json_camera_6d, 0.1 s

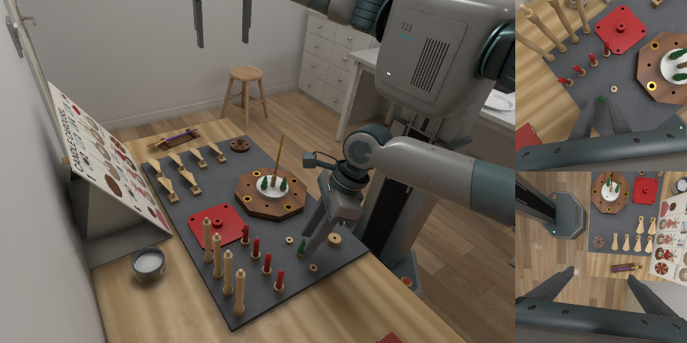R -98 -379 915, -5 78 62, -88 25 -40, 128. L 115 151 705, -31 76 58, -4 -62 79, 33. Base. Camera 622, 6 -78 -62
{"right": {"position": [-0.098, -0.379, 0.915], "rotation": [0.468, 0.568, -0.677, -0.882, 0.253, -0.398], "gripper": 0.128}, "left": {"position": [0.115, 0.151, 0.705], "rotation": [-0.951, -0.221, -0.216, -0.036, -0.617, 0.786], "gripper": 0.033}, "base": [0.000, 0.000, 0.000]}

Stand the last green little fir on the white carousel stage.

{"right": {"position": [-0.098, -0.379, 0.915], "rotation": [0.468, 0.568, -0.677, -0.882, 0.253, -0.397], "gripper": 0.128}, "left": {"position": [0.107, 0.169, 0.720], "rotation": [-0.950, -0.223, -0.218, -0.035, -0.617, 0.786], "gripper": 0.033}, "base": [0.000, 0.000, 0.000]}
